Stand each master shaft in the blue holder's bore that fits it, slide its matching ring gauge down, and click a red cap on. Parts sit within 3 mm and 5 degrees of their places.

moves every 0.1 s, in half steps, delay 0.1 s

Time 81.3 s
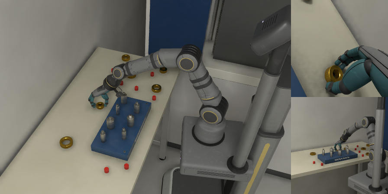C544 R450778522500600500400500496038t512514604i520565605m505565605e544697507

Rt500504500i500495500m500495500
Rt500504500i500495500m500495500
Rt500499500i500495500m500499500
Rt500502500i499499500m500499500
Rt501509498i499497499m500497499
Rt501515497i499495499m500494498
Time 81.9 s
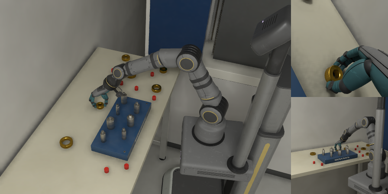C544 R450778522500600500400500496032t512515605i520559606m505561605e544697507

Rt501512498i499496499m500495499
Ri499494499m500494498
hold
R502496499
R507478495
R514456487
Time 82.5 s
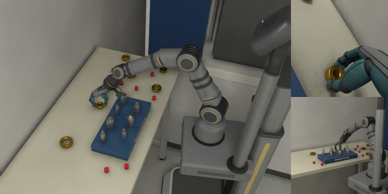C544 R451778522500600500400500496030t513518605i520559605m505560605e544697507

R530428474
R546410460500502500500
R558400448t501513497
R563402444500504500500t501514496i500493498m500493498
R565410443t501516496
